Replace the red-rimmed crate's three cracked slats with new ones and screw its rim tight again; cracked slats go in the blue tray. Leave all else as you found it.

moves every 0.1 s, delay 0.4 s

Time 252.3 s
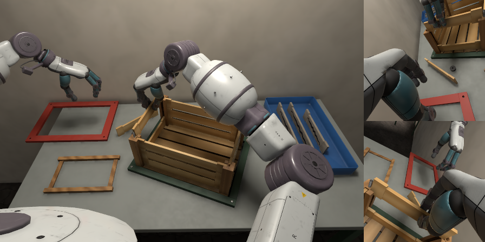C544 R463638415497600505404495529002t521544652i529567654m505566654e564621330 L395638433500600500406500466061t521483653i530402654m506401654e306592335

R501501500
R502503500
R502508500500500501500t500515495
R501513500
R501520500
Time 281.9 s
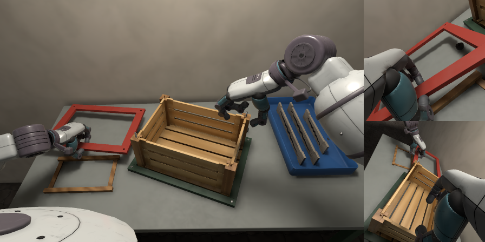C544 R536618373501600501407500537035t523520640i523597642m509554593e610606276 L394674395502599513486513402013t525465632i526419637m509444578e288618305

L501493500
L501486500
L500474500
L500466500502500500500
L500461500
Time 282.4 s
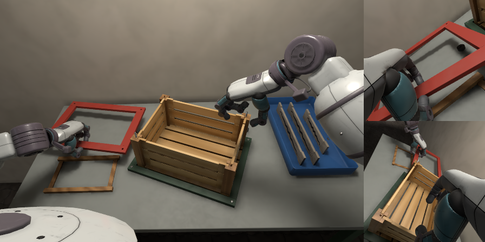C544 R536618374501600501407500537035t523520640i523597642m509554593e610606276 L394672395502599513486514402013t524465632i526419637m509444578e288618304

L500459500
L500458501
L500459501
L501459501501500501500
L502459500
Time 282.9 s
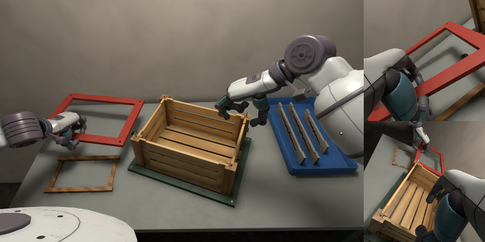C544 R536618373501600501407500537035t523520640i523597642m509554593e610606276 L394659395502599515486515402013t523465632i526419637m509444578e288618304

L508460498
L514463497502501500500
L525471495
L534480492501502500500t502491498i503517490
L543491489500503500500
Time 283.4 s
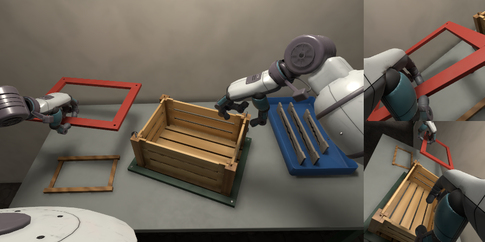C544 R536618374501600501407500537035t523520640i523597642m509554593e610606276 L395638395501599515485515402013t523465632i526419637m509444578e290613309

L549498488500504500500e520467533
L552501487501505500500
L553502487501505500500
L553501487501504499500
L552502487500504499500e536467536
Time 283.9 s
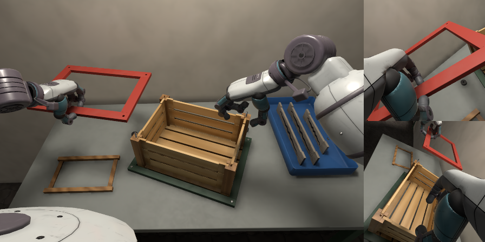C544 R536618373501600501407500537035t523520640i523597642m509554593e610606276 L409625392502599516483516403013t524465632i526419636m509444578e296599320

L552502487500504499500e539468535
L552502487500504499500e543471535
L552501487501504499500
L551502487501504499500
L550503488501504500500
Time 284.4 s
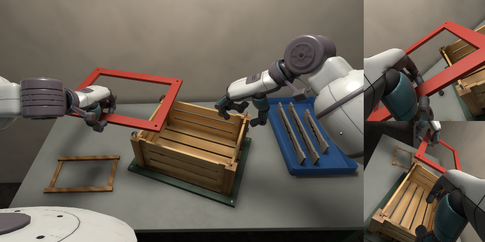C544 R536618373501600501407500537035t523520640i523597642m509554593e610606276 L436625384503599516475516404013t524465632i526420636m509444578e312580339

L548504488501504500500e550479526
L546505489501503499500e549487525
L544506489501502499500
L542506490501502499500
L539506490501502499500
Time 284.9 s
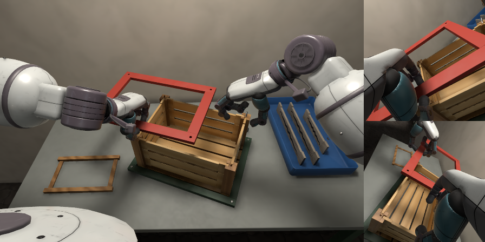C544 R536618374501600501407500537035t523520640i523597642m509554593e610606276 L463627377503599516469516406013t524465632i526420636m509444578e338564355

L529504492e532495511
L518502495501501499500
L508501498
hold
hold
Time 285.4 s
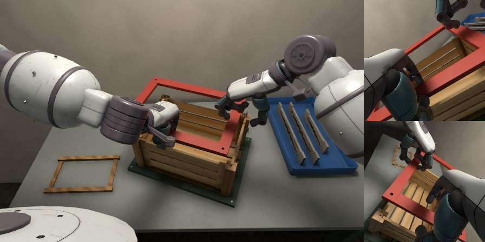C544 R536618374501600501407500537035t523520640i523597642m509554593e610606276 L486630371504599516465516408013t524465632i526420636m509444578e364557365

hold
R501504499
R502509499501500500500
R503516499502501499500
R503521499502501499500
